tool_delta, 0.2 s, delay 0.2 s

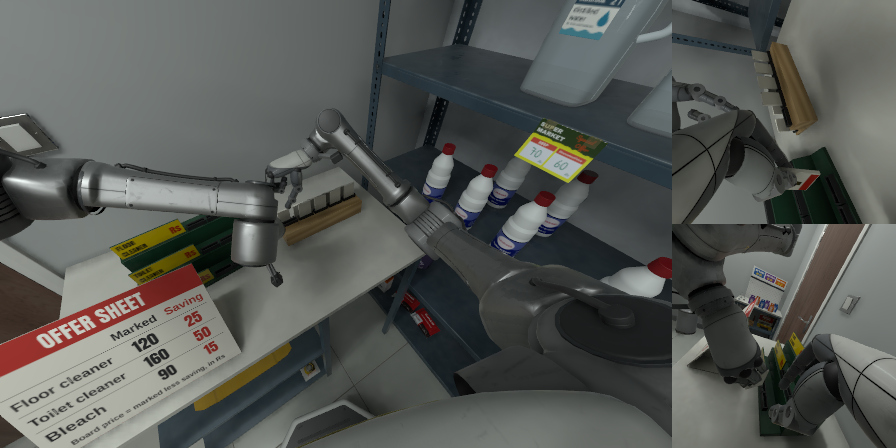R -148 435 477, -21 93 -29, -93 -28 -23, 12, tips 15 30 134, 17 71 136, 7 46 75, -11 44 68. L -210 503 399, -64 72 25, -48 -13 -87, 0, tips 17 -41 134, 18 -57 136, 7 -49 68, -11 -46 60. Base. Camera 656, 0 73 68, 100 0 0

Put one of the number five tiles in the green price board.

R459464489497492560502t500499500i500501500m500501505r500500503 L474518539469511446500t503472487i506529484m500500500r500500500 B500500500
